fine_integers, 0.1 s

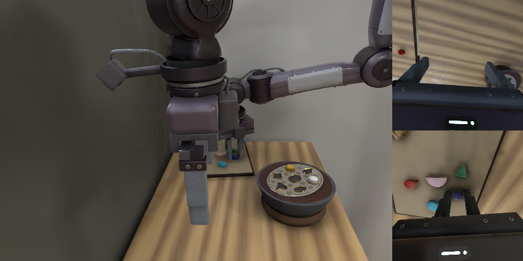R 425 -263 28, 0 0 -100, -94 -34 0, 25. L 486 194 259, 0 0 -100, 0 -100 0, 110. Base. Camera 458 473 461, 10 -90 -42, -99 -8 -7
42455,-26283,2770,25641,-18068,12,2500,48605,19377,25891,31412,11,-39,11000,0,0,0

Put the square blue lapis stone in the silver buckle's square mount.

42431,-26273,2778,25686,-18103,32,0,48588,19379,25900,31412,11,-47,11000,10,8,4
